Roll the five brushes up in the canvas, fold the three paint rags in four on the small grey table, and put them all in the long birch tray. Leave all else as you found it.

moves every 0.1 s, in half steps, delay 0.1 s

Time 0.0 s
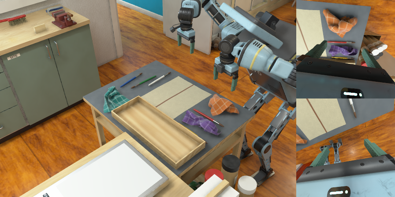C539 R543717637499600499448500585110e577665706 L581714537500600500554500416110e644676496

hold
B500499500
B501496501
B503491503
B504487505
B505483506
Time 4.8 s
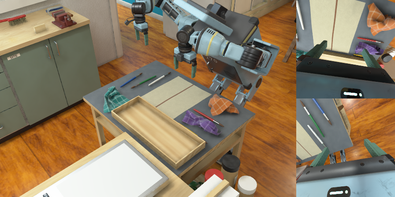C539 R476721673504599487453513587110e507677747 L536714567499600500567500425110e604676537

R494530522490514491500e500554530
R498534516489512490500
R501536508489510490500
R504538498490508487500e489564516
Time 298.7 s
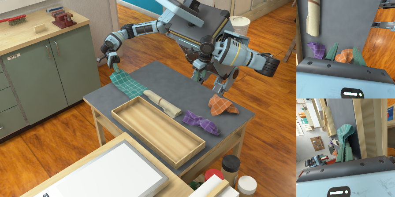C539 R438750631536547419468588536003e447733746 L557726570488598513575501566046e634699553

R511476486526500519500
R514476483526500519500
R515476480525500522500e486456458
R515476480525500522500e488454457
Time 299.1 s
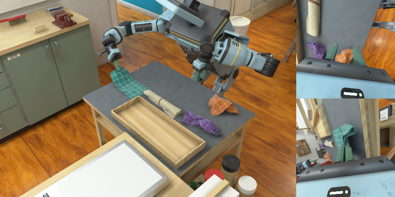C539 R441745628527566430456573551003e444724739 L557726570488598513575501566046e634699553

R515478480525500522500
R515482480527500521500
R515482480524500520500
R517484479521500519500
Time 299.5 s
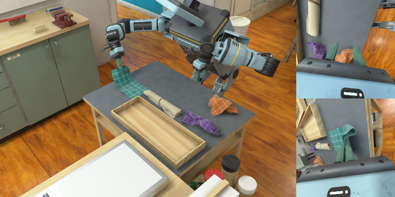C539 R444741625517579442446557562003e443718731 L557726570488598513575501566046e634699553

R518490477521500519500
R520492476521500517500
R520492476521498517500
R521492473521498517500
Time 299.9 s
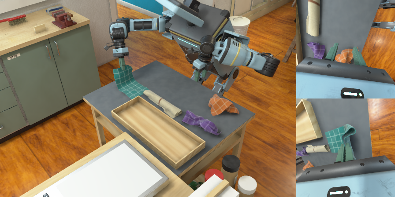C539 R448739620504589455440538570003e443711719 L557726570488598513575501566046e634699553

R521494473520500515500
R521496473518500516500
R523496473518500516500e518468442 Le500500500
R526500469517500514500e522468440
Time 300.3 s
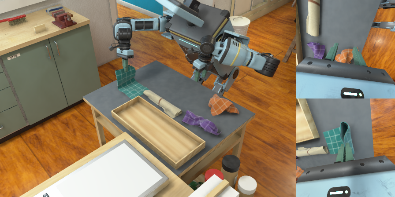C539 R452737614493595468435520574003e446705706 L557726570488598513575501566046e634699553

R529504466517500514500e526476434
R530510463517500514500e530476434
R529510461515500513500e534476433
R527510466514500511500e533486440
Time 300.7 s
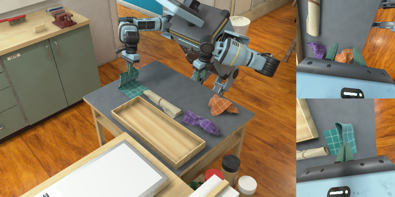C539 R459738607482597481434503575003e452699692 L557726570488598513575501566046e634699553

R528512468514500511500e533490446
R523518473511500510500
R517520475508500508500
R515524480507500506500
